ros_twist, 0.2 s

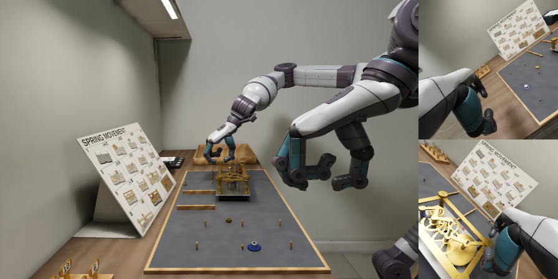R 782 -165 90, -1 -2 -100, 97 25 -1, 15, tips 24 33 133, 26 84 135, 9 54 93. L 635 472 209, 0 0 -100, -100 9 0, 19, tips 25 -31 133, 25 -85 136, 9 -55 92. Base. Camera 794 851 357, 3 -99 -16, -100 -2 -3

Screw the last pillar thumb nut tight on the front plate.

right_twist: {linear: {x: 0.003, y: 0.002, z: -0.001}, angular: {x: 0.03, y: -0.01, z: 0.43}}
right_gripper: {position: 0.015}
right_thumb: {thumb_x: 0.000, thumb_y: 0.000, thumb_z: 0.000}
right_index: {index_x: 0.000, index_y: 0.000, index_z: 0.000}
right_middle: {middle_x: 0.000, middle_y: 0.000, middle_z: 0.000}
left_twist: {linear: {x: 0.000, y: 0.000, z: 0.000}, angular: {x: 0.00, y: 0.00, z: 0.00}}
left_gripper: {position: 0.018}
left_thumb: {thumb_x: 0.000, thumb_y: 0.000, thumb_z: 0.000}
left_index: {index_x: 0.000, index_y: 0.000, index_z: 0.000}
left_middle: {middle_x: 0.000, middle_y: 0.000, middle_z: 0.000}
cmd_vel: {linear: {x: 0.000, y: 0.000}, angular: {z: 0.00}}
